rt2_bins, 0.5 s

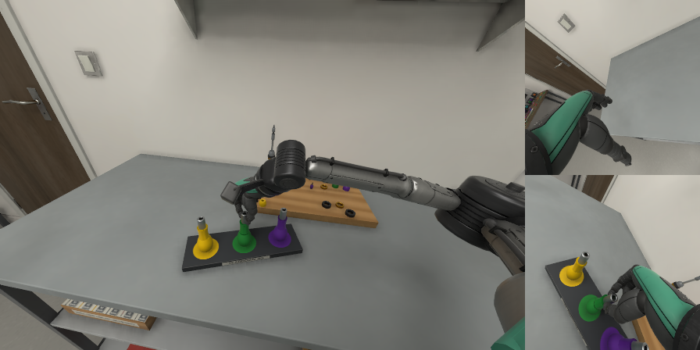R 472 -118 116, 3 1 -100, 94 33 3, 5, tips 16 32 124, 16 59 125, 6 45 63, -10 43 56, -22 42 51. L 507 329 287, 0 0 -100, -100 0 0, 96, tips 15 12 123, 21 -106 124, 4 -106 125, -13 -107 122, -28 -104 102. Base. Head -20 23. Camera 153 -32 437, 80 -32 -51, -35 -94 5

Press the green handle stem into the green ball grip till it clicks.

0 128 127 122 128 128 128 255 129 136 123 130 120 123 128 128 127 128 128 127 128 128 128 128 128 128 128 128 128 0 128 128 128 128 128 128 128 128 128 128 128 128 128 128 128 128 128 128 128 128
